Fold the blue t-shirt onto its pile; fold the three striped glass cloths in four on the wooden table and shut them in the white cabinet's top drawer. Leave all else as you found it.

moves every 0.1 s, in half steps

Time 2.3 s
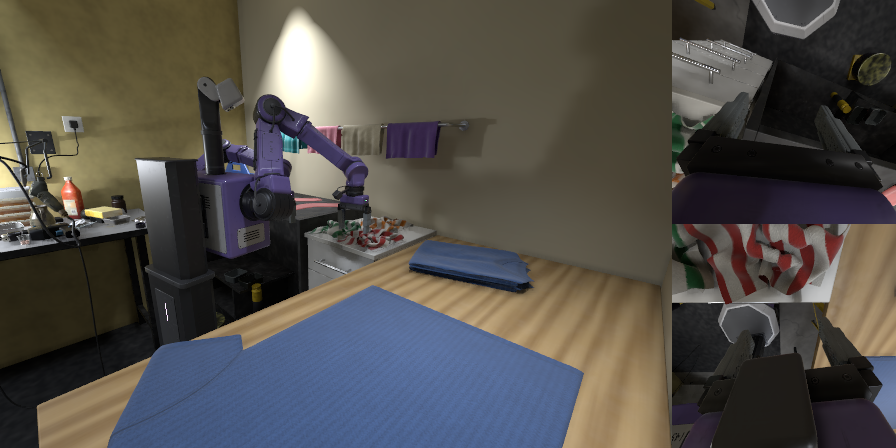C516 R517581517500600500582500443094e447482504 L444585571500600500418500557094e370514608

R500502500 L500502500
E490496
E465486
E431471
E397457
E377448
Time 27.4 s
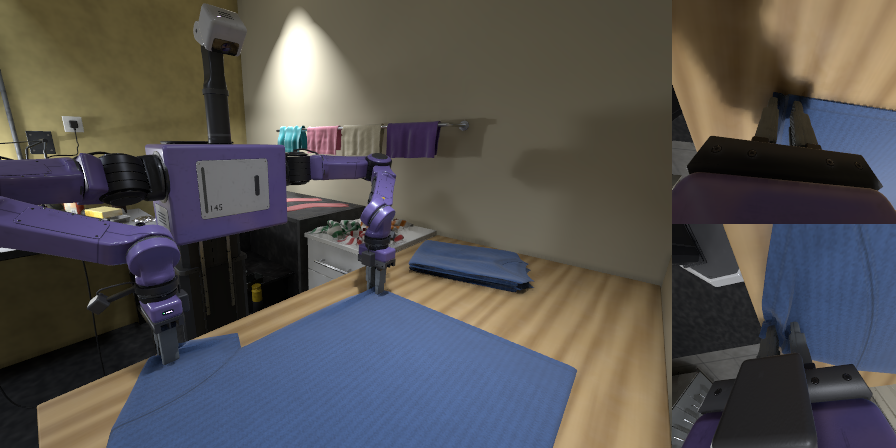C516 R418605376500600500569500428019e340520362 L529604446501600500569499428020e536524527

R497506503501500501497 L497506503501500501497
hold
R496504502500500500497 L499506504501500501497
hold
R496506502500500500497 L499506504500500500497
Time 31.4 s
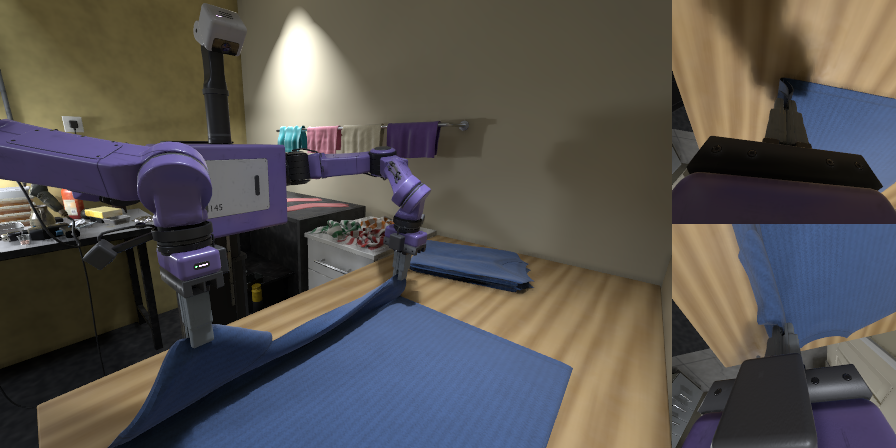C516 R453569340506600493569491428004e365502356 L542587432495600506569508428005e538518513

R550520448493500493500 L518506481501500501500
R550522448493500493500 L518508481501500501500
R548528449493500493500e558524492 L518510481501500501500
R547532451493500493500 L518514484501500501500
R544542454493500493500 L518518484501500501500
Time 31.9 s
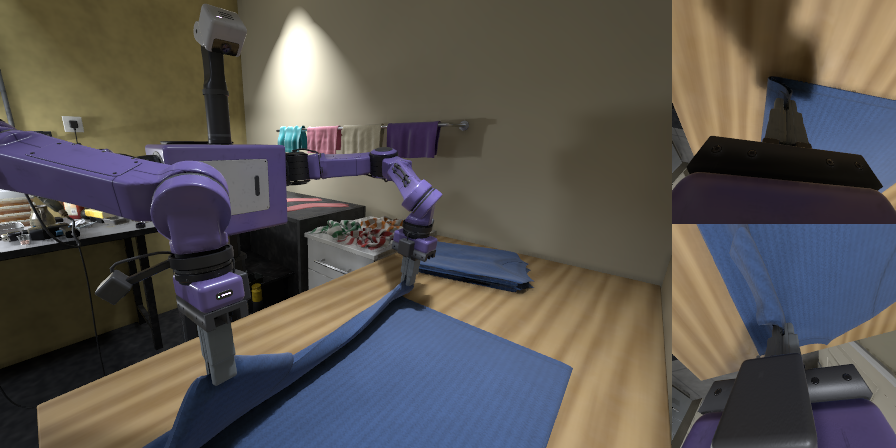C516 R465575328510599489569485429004e376504354 L547589427493600507569510428005e538518507

R540548455493500493500 L515520484501500501500
R536552460491500492500 L514522486501500501500
R534556464491500492500 L512524487501500501500
R532560467490500490500 L511528488501500501500
R528564468490500490500 L510528490501500501500
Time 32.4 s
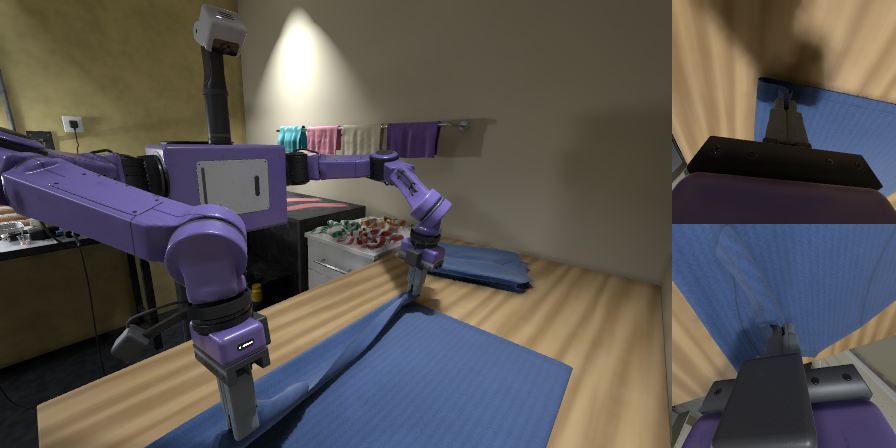C516 R473585320515598484568479430004e385509354 L550594424492599508569511428005e538520501

R523568473490500490500 L508530491503500500500
R521570475491500492500e534548499 L507530493503500500500
R515562484491500492500 L506526494501500501500
R510552487 L504522496501500501500e497522475
R504532493494500494500
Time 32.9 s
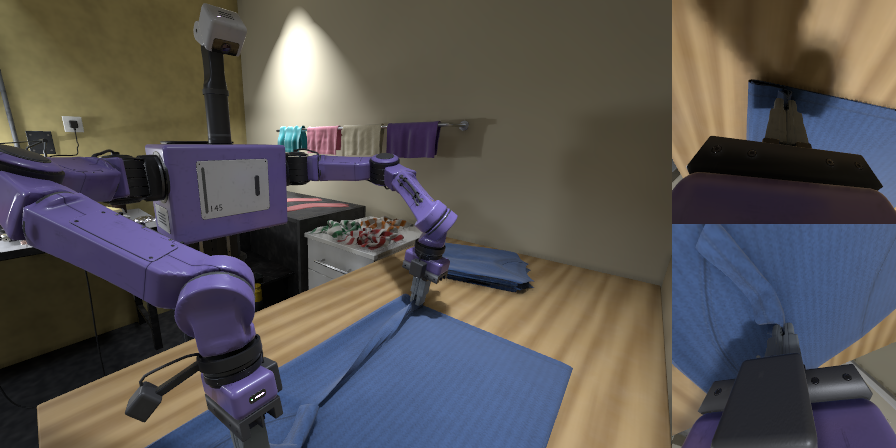C516 R478599315520595479566470431004e390517353 L552600421491599510569514429005e537523497

hold
hold
hold
hold
R497502503
R497502503500500500520 L499502504500500500519
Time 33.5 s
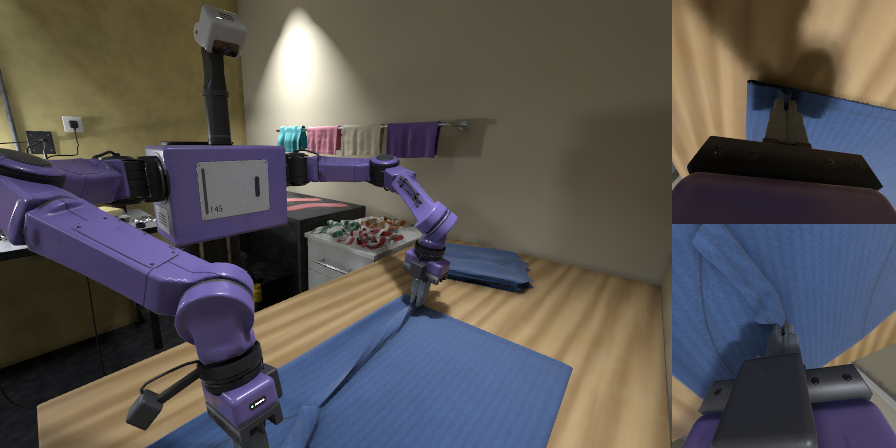C516 R478600314521595478566469432004e390518353 L552600421491599510569514429005e537524497

hold
hold
hold
hold
hold
L499500501
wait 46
R503502497499500499500 L503502497497500497500
R508504491496500496500 L508504491493500493500
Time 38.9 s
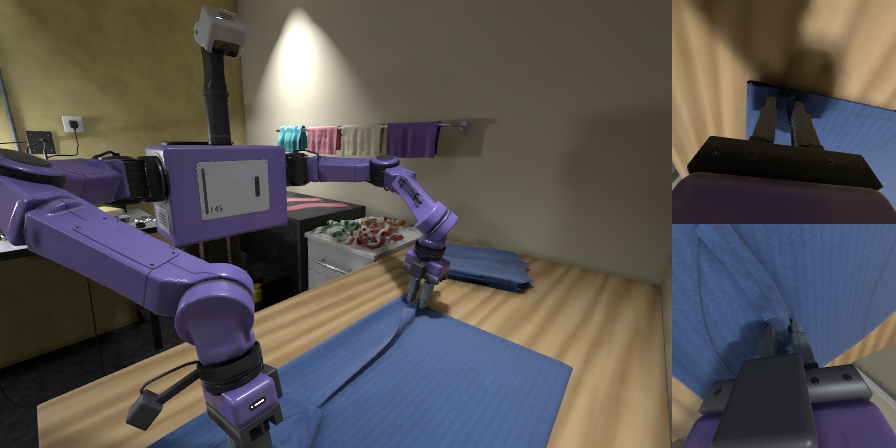C516 R478600314522595478566469432024e390518353 L552600421491599510569513429024e537524497

R518504481491500492500 L517506483487500488500
R528502471488502489500 L523506475484500485500
R534500464487502488500 L529504470483500483500
R536500462486500486500 L532502467484500485500
R536498462484500485500 L533500465483500483500
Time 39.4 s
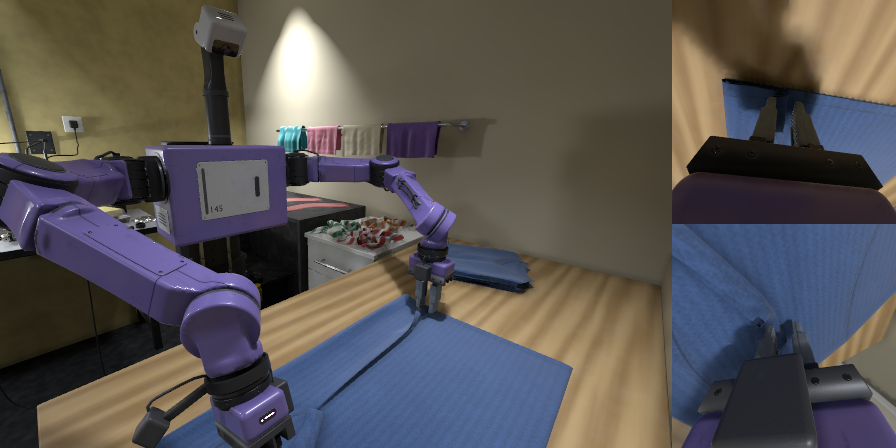C516 R484600308528591471563460434024e394520354 L557601416501600500569499428024e537524497

R536494462483500483500 L534496464483500483500
R532486467483500483500e527516506 L533486465481500482500e497510486
R526476472483500483500e516512504 L530474468483502483500
R518472481484500485500 L523470475486500486500
R512474487487500488500 L517472483490500490500
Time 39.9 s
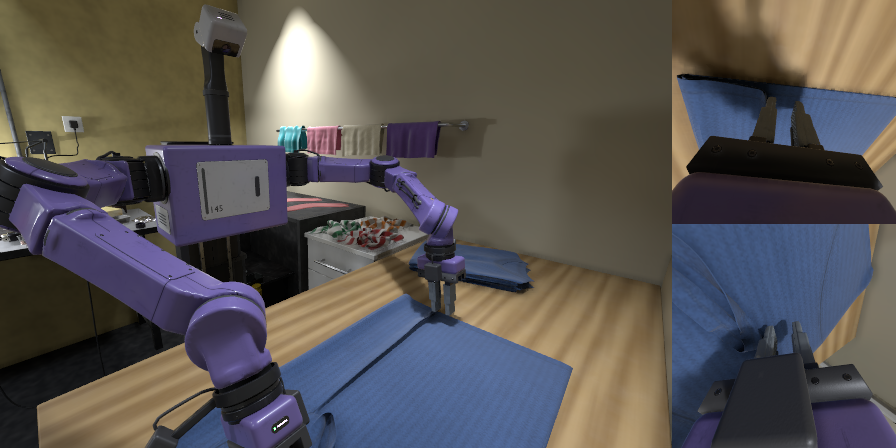C516 R491597301538584460558445440024e396521354 L564598408512599488568483429024e537524497

R506482494 L510480490494500494500
hold
hold
hold
hold
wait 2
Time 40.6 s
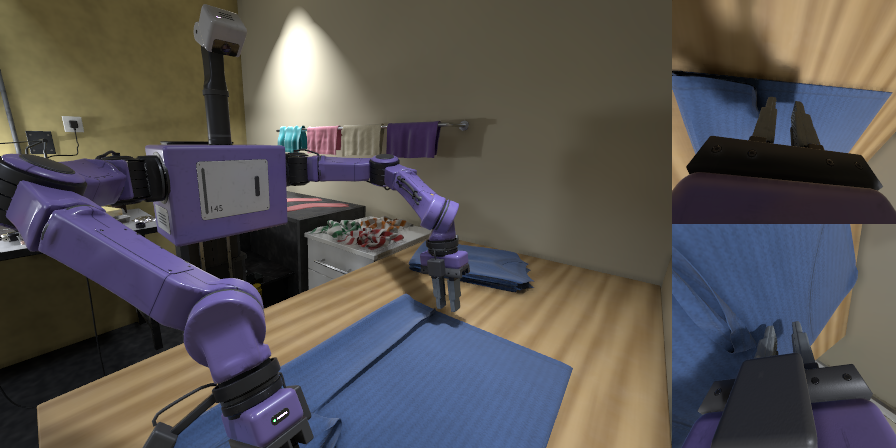C516 R492595300540581458556441442024e396520354 L566595407515598485568479429024e537524497

R485492510503500503500 L492496506
R472484518507500507500 L485492510503500503500
R451472531514500514500 L471484516504500504500
R437466543520500519500 L462478519507500507500
R425466550525500523500 L457480522509500508500
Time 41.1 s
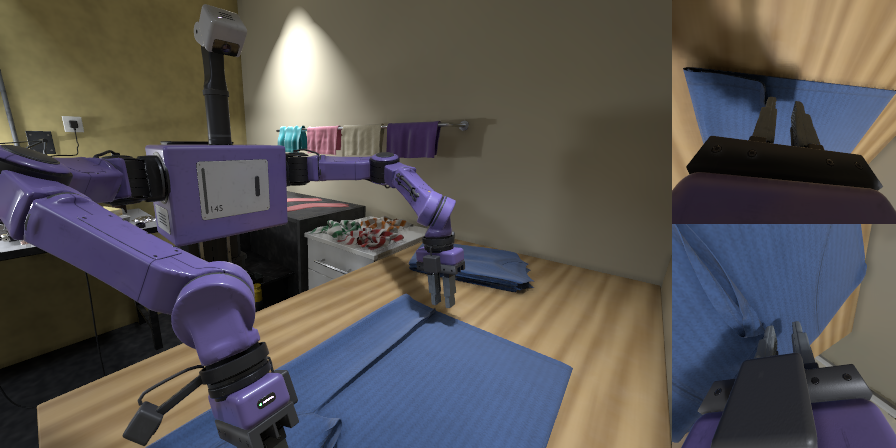C516 R486591303535586463559449438024e391516353 L562593409513598487568482429024e537522498

R421470554528500526500e467482497 L454482522510500510500e498496493
R418480557529500528500e469486498 L454488522510500510500
R417488559529500528500e474492498 L452494524510500510500
R417496559526500525500e470492499 L454500522509500508500
R417502559523500522500 L452504521509500508500
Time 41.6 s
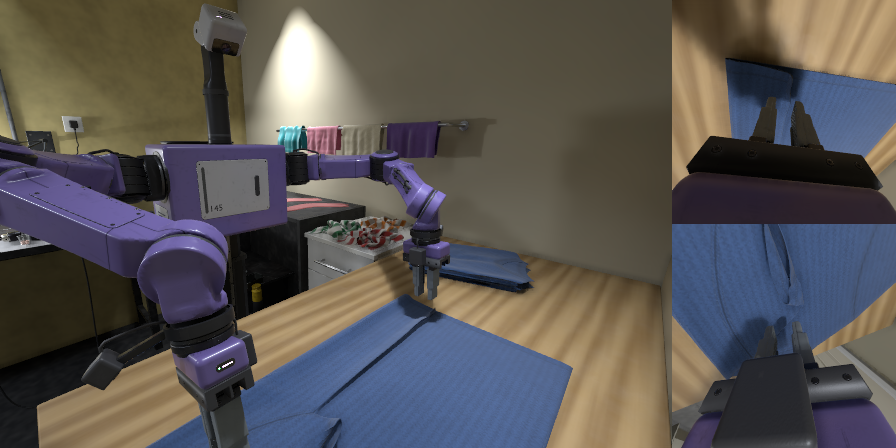C516 R469587315519596481566473430024e381511353 L553590413506600494569492428024e538520500

R418512560519500521500 L452508518507500507500
R419520559519500521500 L452512518506500506500
R424530557519500521500 L457520517506500506500
R431540553522500521500 L461528515506500506500
R450558538517500517500e507524496 L472544512
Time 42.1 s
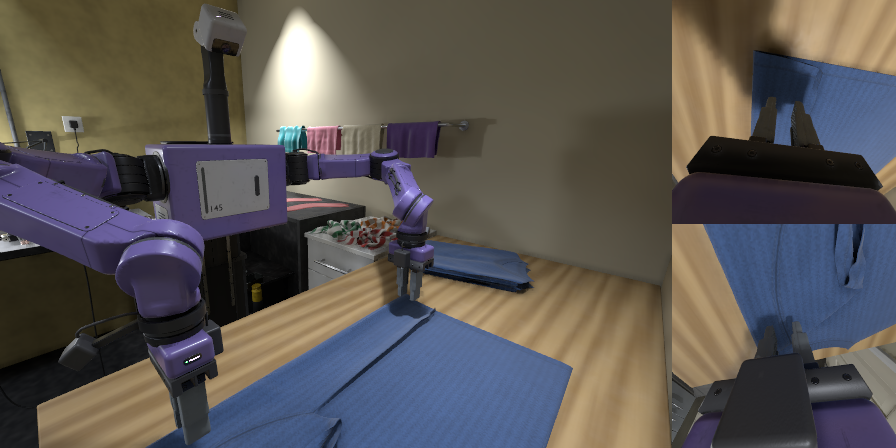C516 R453591326505600494569492428024e372510353 L544593416502600499569498428024e538520501

R472572523513500512500e522536494 L485558507503500503500
R489572509 L496560504
R496560504 L499552501
R497536503 L499532501
R497516503
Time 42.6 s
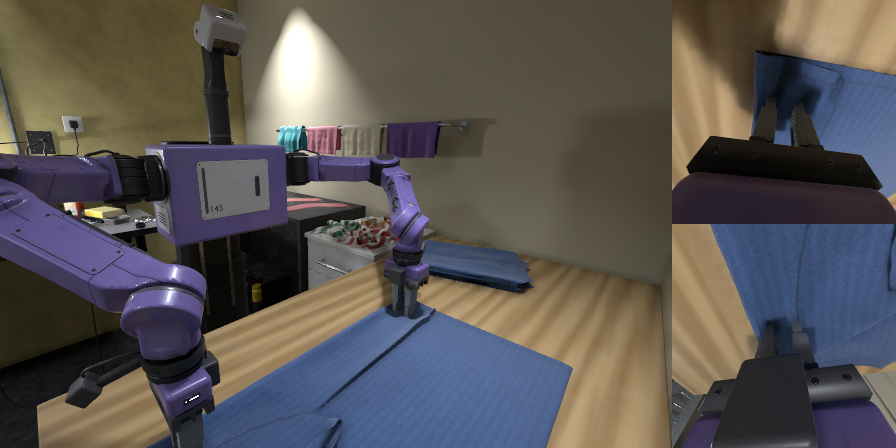C516 R450604329499600500569500428024e374516352 L542604417500600500569500428024e538524499

hold
hold
hold
hold
R493502507 L493504507
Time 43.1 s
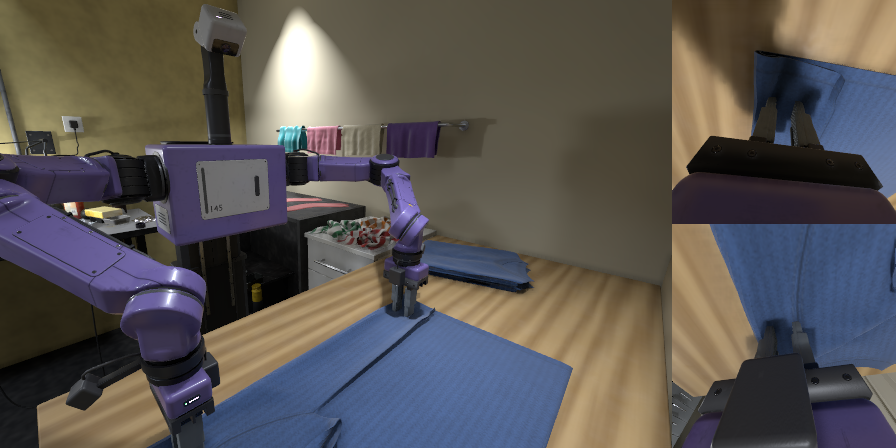C516 R450604329500600500569500428024e375516352 L542604417500600500569500428023e538524499

R489502512 L488506513
R481504520 L481506520e500508508
R477502525 L477506527e502508513
R471502530 L472506532e502510516
R471502530 L470506532
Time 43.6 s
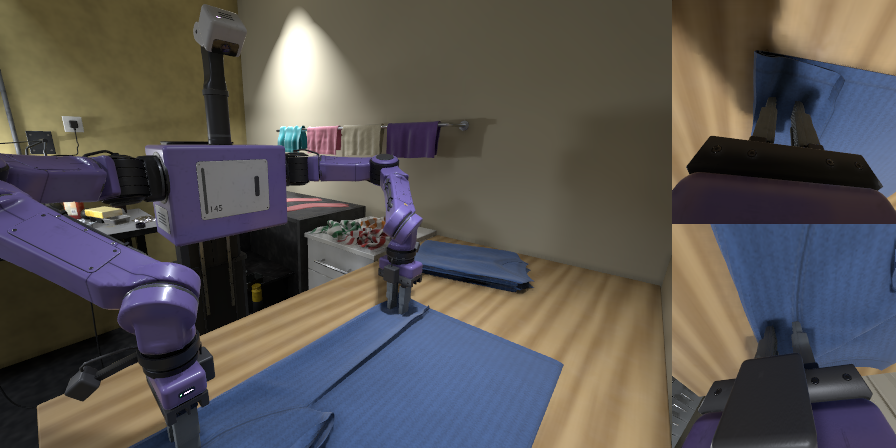C516 R447604332500600500569500428024e371515352 L539604420501600500569499428023e538524502

R475504526 L474506528
R481504520 L478506523
hold
R492504506
hold
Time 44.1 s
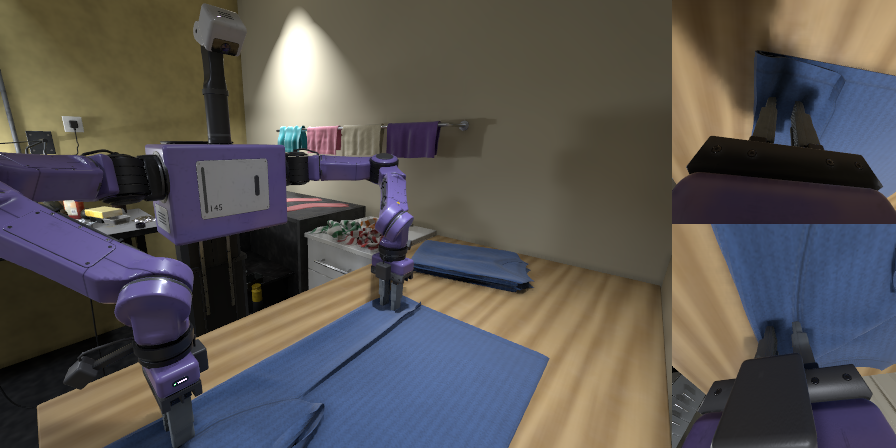C516 R443604336500600500569500428024e367515353 L535604424501600500569499428023e538524506

hold
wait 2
R496502510 L496506513
R493502521 L494506524
R491502538 L490506540
R488504550 L490506551
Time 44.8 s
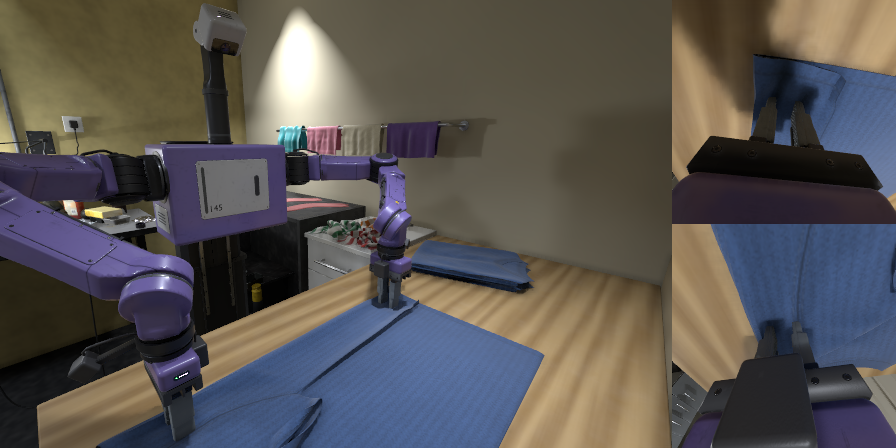C516 R442604340500600500569500428024e366514353 L534604427501600500569499428023e538523508

R489504558 L489506558
R489502558e497504500 L489506561
R489504558 L487506563
R487504557 L489506561
R487504560 L487506563
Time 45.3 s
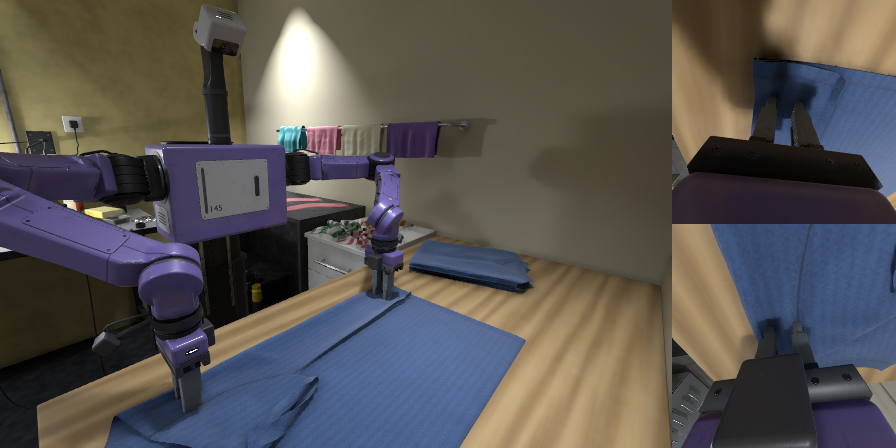C516 R441604350500600500569500428024e363514354 L532604438501600499569499428023e538523520

R487502560 L489506561
R487502560 L487506563
R487504560 L487506563
R487504560 L487504563
R487504560 L489504561
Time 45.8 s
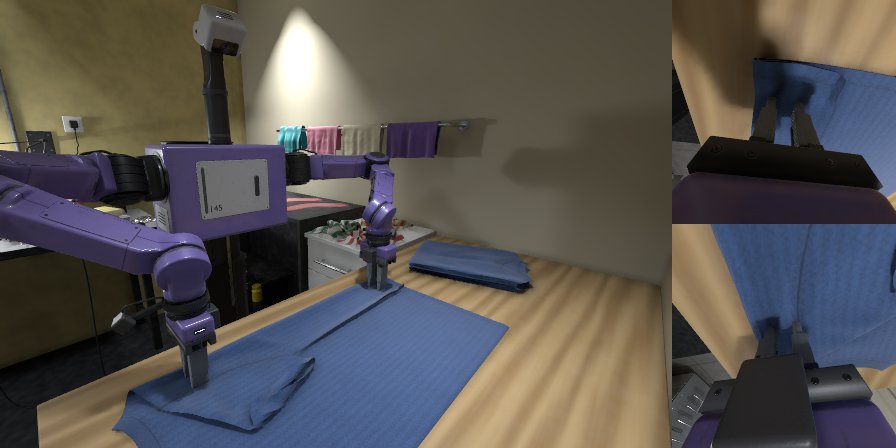C516 R438604363500600500569500428024e362513354 L530604451501600499569499428023e535524532

R487502560e506504497 L489506561
R487504557e511504497 L489506561
R488504550 L489506553
R491504538 L491504541
R495504526 L494506527
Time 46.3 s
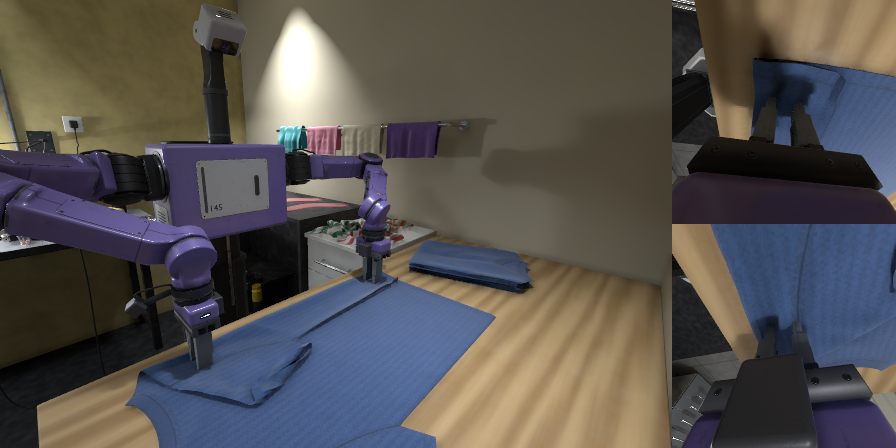C516 R436604373500600500569500428024e362513354 L528604461501600499569499428023e530525543

hold
hold
hold
hold
R499494501500500500490
R501484501500500500490
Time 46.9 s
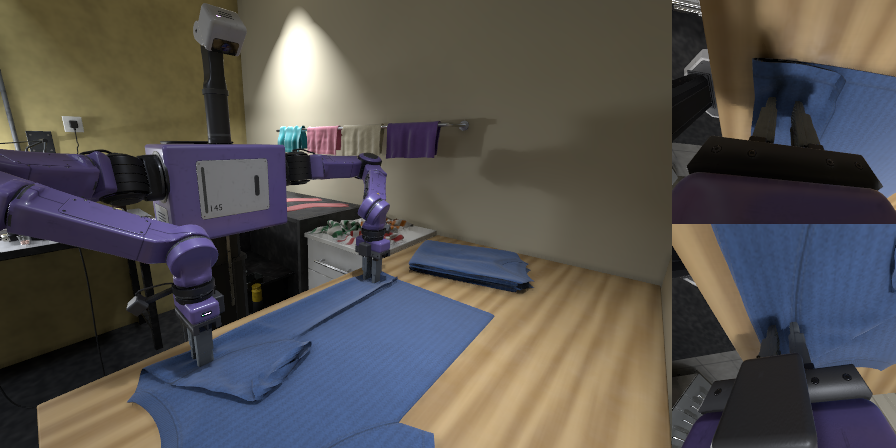C516 R436604374500600500569500428014e362513354 L528604462501600500569500428023e529525544

R508472500500500500494
R517468500
R533476501
R544488500
R552500500
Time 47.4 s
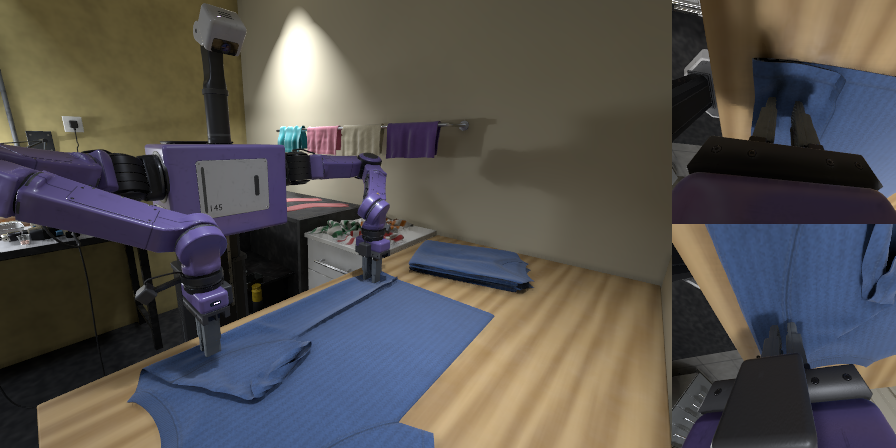C516 R441599374500600500569500428011e366509354 L528604462501600500569499428023e529525544

R554504499e566502494
R554506496
R552506494
R552508489
R549512486
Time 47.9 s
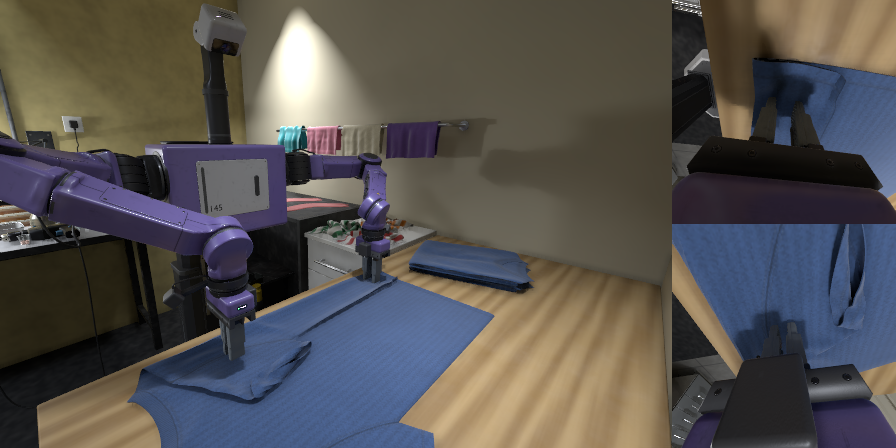C516 R453600372499600500569501428011e378509353 L528604462501600500569500428023e529525544

R546516480
R545520476
R543516472
R540510466e535520501
R537504464497500497500e530520501
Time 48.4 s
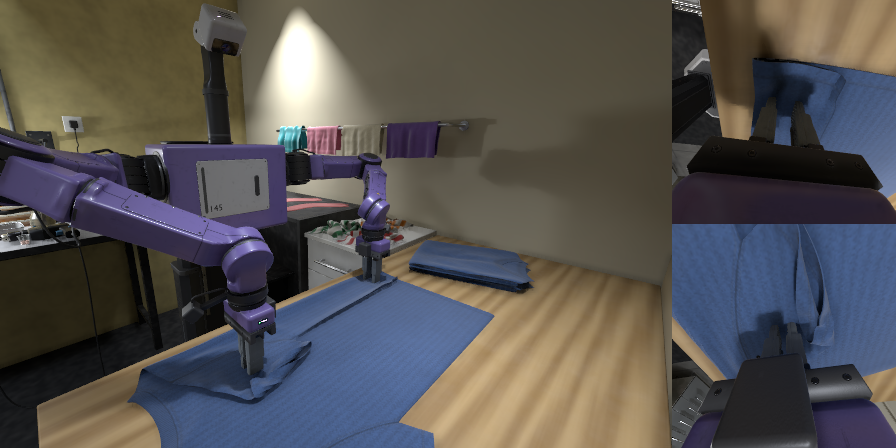C516 R462603366499600500569500428011e387510354 L528604462500600500569500428024e529525544

R537502461
R537502461496500496500
R539500459
R536500460496500496500
R534500458494500494500
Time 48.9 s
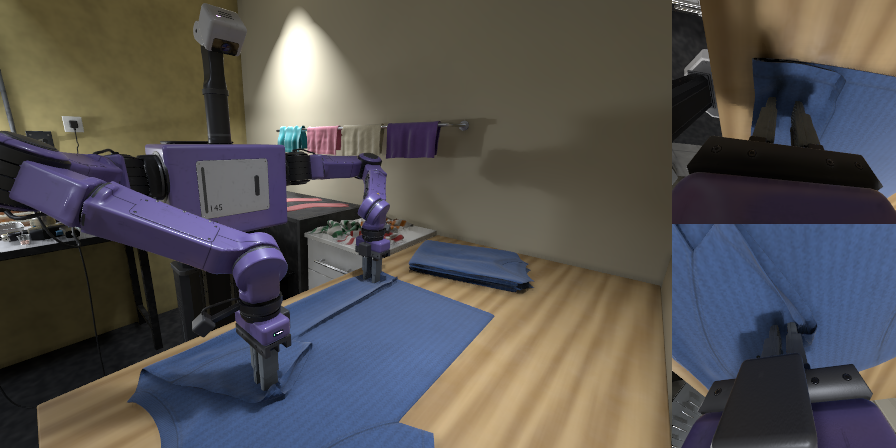C516 R470603358501600498569498428011e392513354 L528604462501600500569500428023e529525544

R534500458493500493500
R537498458491500492500e524520504
R537498458491500492500
R537496458491500492500
R534492458491500492500
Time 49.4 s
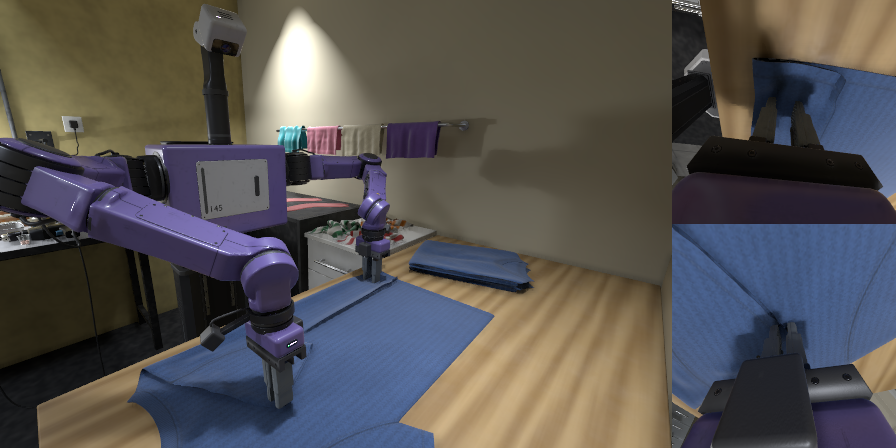C516 R478602348507599492569490428011e395515355 L528604462501600500569500428023e529525544

R533486460491500492500
R527476465493500493500
R522464471494500494500
R515454478
R510450484497500497500
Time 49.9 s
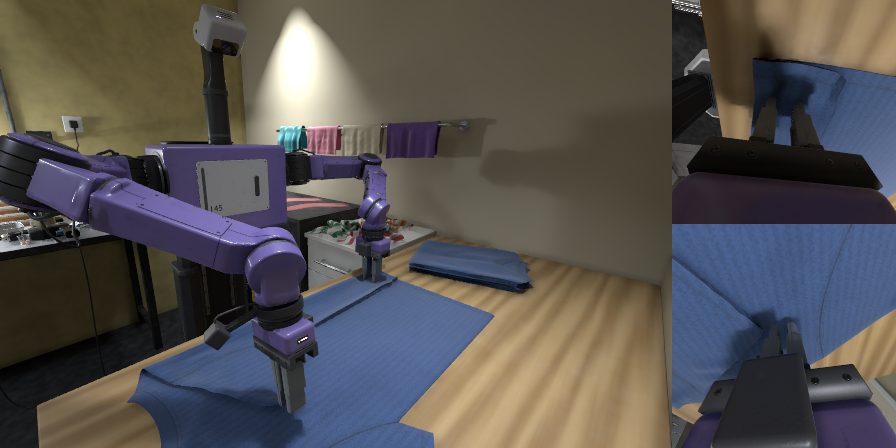C516 R484597341511599488568484429011e398513356 L528604462500600500569500428023e529525544

R507456490e506496503
R504466493497500497500
R501482499
R499492501
hold
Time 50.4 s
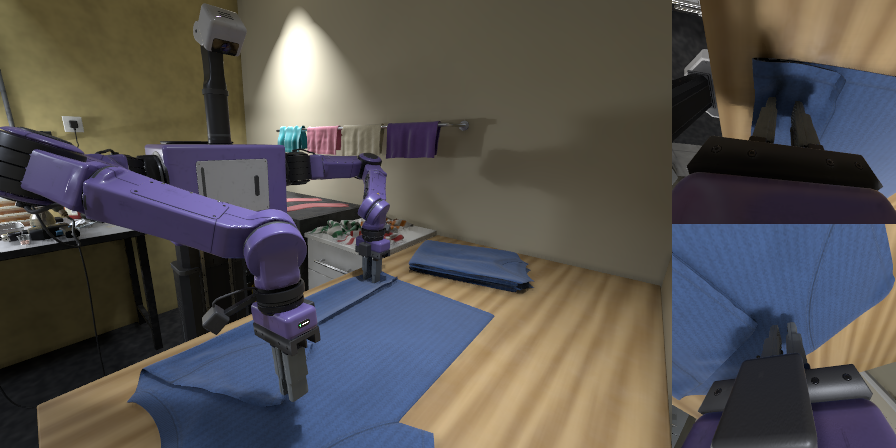C516 R485590339512598487568482429011e397511356 L528604462501600500569500428023e529525544

hold
hold
R500496494500500500530 L500486503500500500518
R500488486 L501464501
R502476472 L507434496
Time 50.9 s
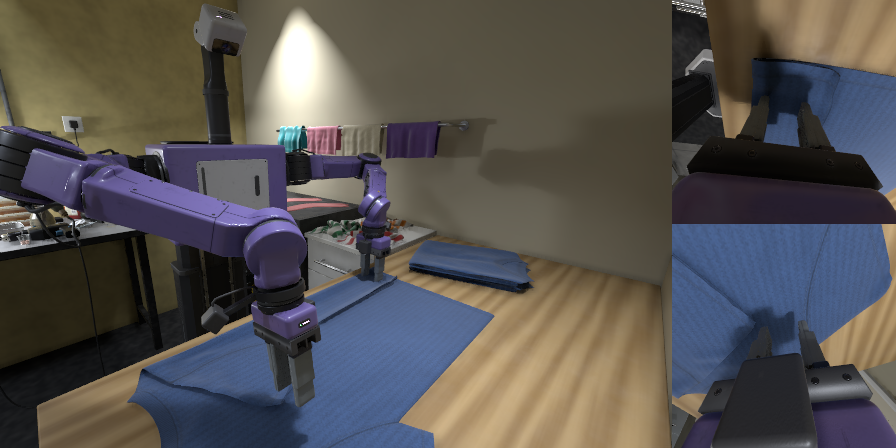C516 R485589338512598487568483429040e397511356 L528602462500600500569500428041e529525545

R502468460 L514412486
R501464443499500499500 L526408467e519484466
R500466434497500497500 L540418447e528478441
R498472432496500496500 L549438428
R496478438496500496500 L555454417
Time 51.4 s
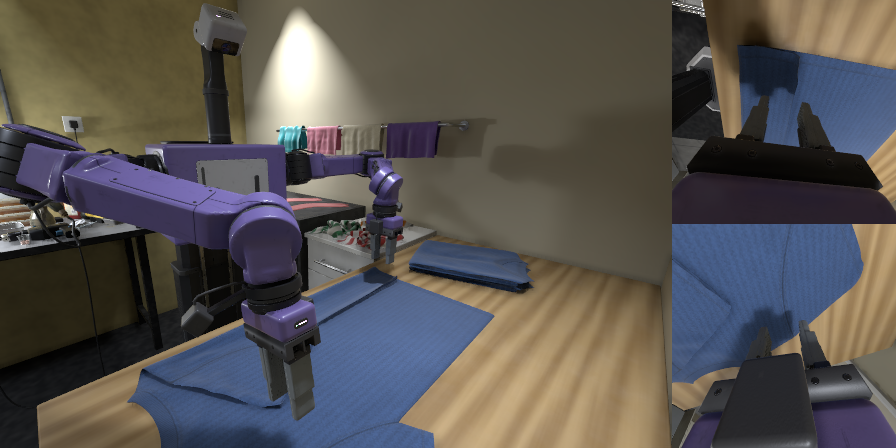C516 R486582327513598486568481429041e397510356 L534585455500600500569500428041e532521540

R493484446496500496500 L557466411
R490488452 L559474409
R490490458497500497500 L559480407
R492494462497500497500 L560486405e517490389
R492496465497500497500 L560492405e511498387
